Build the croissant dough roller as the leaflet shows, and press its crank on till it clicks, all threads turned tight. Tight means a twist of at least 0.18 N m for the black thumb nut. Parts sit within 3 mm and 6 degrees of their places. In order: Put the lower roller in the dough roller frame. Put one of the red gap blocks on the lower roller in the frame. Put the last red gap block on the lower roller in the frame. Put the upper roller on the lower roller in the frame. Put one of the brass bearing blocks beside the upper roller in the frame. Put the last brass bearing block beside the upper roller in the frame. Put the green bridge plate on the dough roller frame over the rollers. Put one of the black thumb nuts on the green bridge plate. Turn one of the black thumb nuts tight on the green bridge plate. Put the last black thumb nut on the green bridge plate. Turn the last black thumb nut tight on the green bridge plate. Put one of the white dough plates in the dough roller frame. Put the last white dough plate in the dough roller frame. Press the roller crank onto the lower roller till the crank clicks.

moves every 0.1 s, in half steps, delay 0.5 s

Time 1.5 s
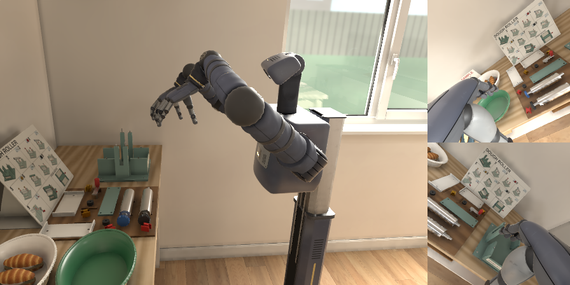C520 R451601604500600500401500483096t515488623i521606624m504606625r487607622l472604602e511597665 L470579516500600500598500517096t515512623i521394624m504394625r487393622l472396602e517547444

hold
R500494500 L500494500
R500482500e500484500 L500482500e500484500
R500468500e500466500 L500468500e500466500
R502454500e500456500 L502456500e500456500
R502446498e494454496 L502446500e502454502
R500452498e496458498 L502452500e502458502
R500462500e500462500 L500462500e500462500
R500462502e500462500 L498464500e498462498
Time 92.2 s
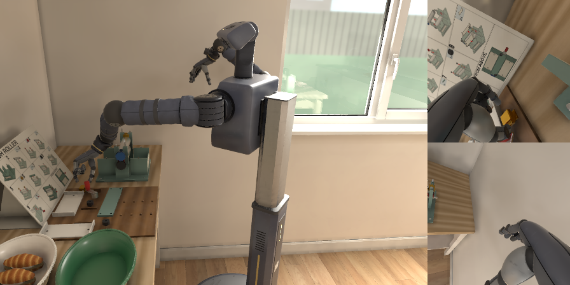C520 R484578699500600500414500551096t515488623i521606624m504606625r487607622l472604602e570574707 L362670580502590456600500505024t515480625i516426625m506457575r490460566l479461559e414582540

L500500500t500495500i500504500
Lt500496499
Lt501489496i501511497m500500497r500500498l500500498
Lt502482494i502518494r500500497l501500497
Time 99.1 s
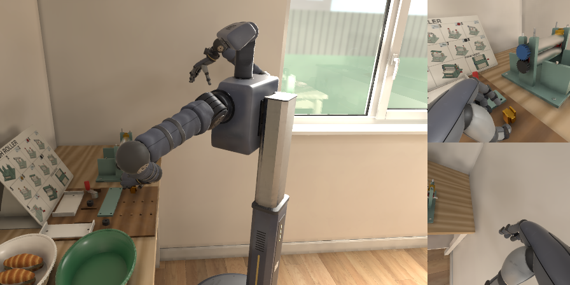C520 R484578699500600500414500551096t515488623i521606624m504606625r487607622l472604602e569574707 L419667570492584554592526472024t515480624i515426625m506457575r490460567l479461560e443592468

L507498508477520521500
L507498506477520521500t500499500r500500499
L509500506477520520500t500494500i500504500m500500499l500500499
L507500508477520521500t500499500i500499500l499500500
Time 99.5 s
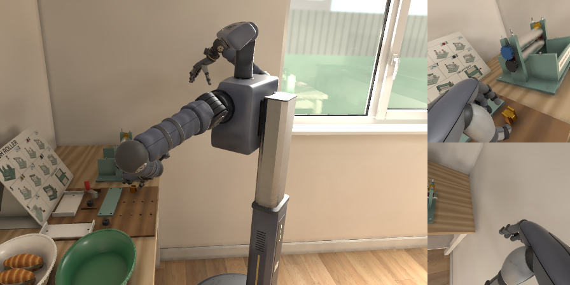C520 R484578699500600500414500551096t515488623i521606624m504606625r487607622l472604602e569574707 L421666571485590540582534453024t515481624i515426625m506457575r490460567l479461560e442593469

L507500508475520521500i499500500
L507502506475520521500i500499500
L507502506477520521500l501500500e486504515
L509502506477520521500e485506519
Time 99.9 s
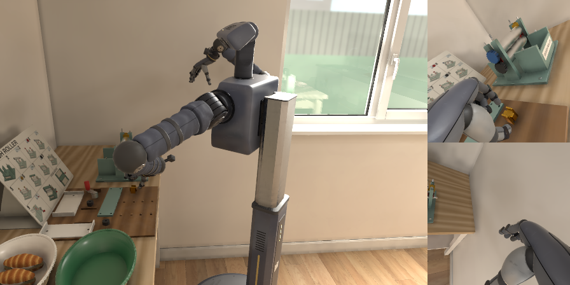C520 R484578699500600500414500551096t515488623i521606624m504606625r487607622l472604602e569574707 L422665572475593527567536436023t515480624i515426625m506457575r490460566l479461560e440594471

L508502508477520521500e486508517
L507504506477520521500
L507506506477520520500
L507506506477520520500
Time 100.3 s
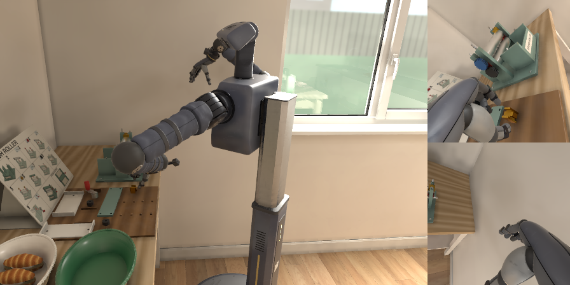C520 R484578699500600500414500551096t515488623i521606624m504606625r487607622l472604602e569574707 L423666573464592514551532420022t515479624i515426625m506457574r490460566l478461560e438595474

L509506506477520521500
L509504504477520521500
L507504504477520521500
L507506504477520520500
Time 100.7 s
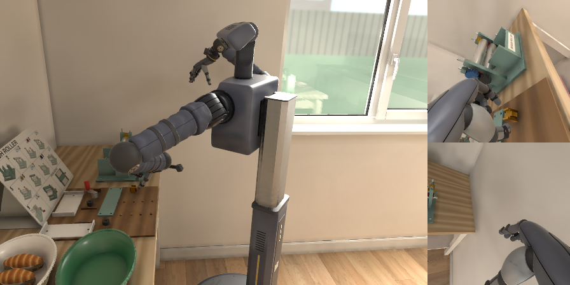C520 R484578699500600500414500551096t515488623i521606624m504606625r487607622l472604602e569574707 L424666574450587505533524409022t515479624i515426625m506457574r490460566l479461559e435597478

L505504505482514515500
L503504503490510510500
L502502500495506505500
L502500500498502502500
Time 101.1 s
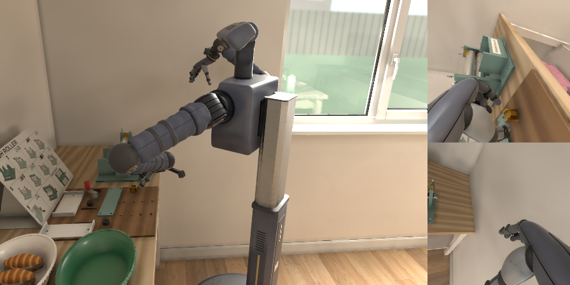C520 R484578699500600500414500551096t515488623i521606624m504606625r487607622l472604602e569574707 L425667575439579500517513402022t515479624i515426625m506457574r490460566l479461559e434599481

hold
L500500500
hold
hold
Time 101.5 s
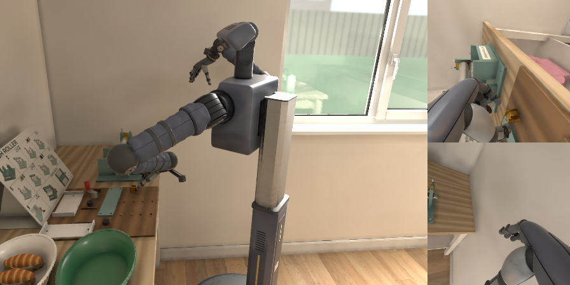C520 R484578699500600500414500551096t515488623i521606624m504606625r487607622l472604602e569574707 L426668575429571497504501400022t515479624i515426625m506457574r490460566l479461559e432601484

hold
L500502498
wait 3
L496496501500500492500
L490492500500500482500
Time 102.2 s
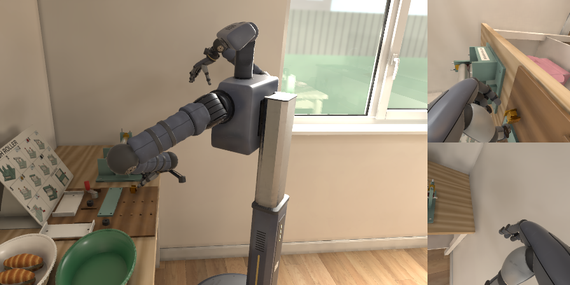C520 R484578699500600500414500551096t515488623i521606624m504606625r487607622l472604602e569574707 L426668575429571497504500400022t515479624i515426625m506457574r490460566l479461559e432601484

L485490501502500472500e495458487
L484490500502500464500
L482488500500500461500
L482488500502500462500
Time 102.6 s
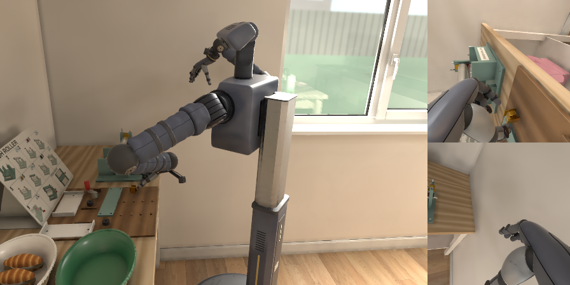C520 R484578699500600500414500551096t515488623i521606624m504606625r487607622l472604602e569574707 L426668575430571497504500400022t515479624i515426625m506457574r490460566l479461559e432601484

L482490500502500462500
L482492500500500461500
L482494500500500461500
L482496500503500460500
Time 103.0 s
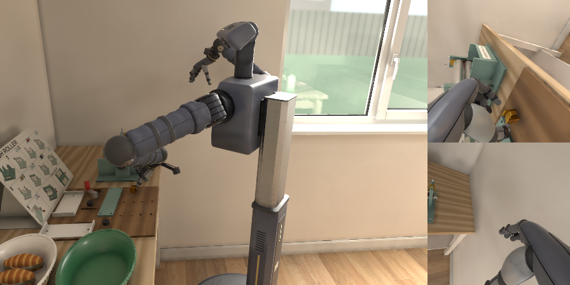C520 R484578699500600500414500551096t515488623i521606624m504606625r487607622l472604602e569574707 L423666575451587498504499400022t515479624i515426625m506457574r490460566l479461559e431591480

L482498500502500462500
L482498500502500464500
L482502498500500463500e491502512
L480504500500500461500
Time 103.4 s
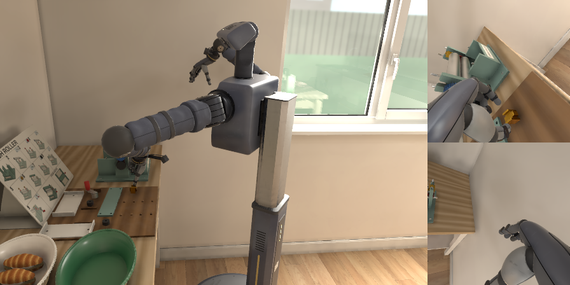C520 R484578699500600500414500551096t515488623i521606624m504606625r487607622l472604602e569574707 L420665575477597499504499400022t515479624i515426625m506457574r490460566l479461559e430584479

L484506498500500461500
L484504500502500462500
L484508500502500462500
L484510500502500462500
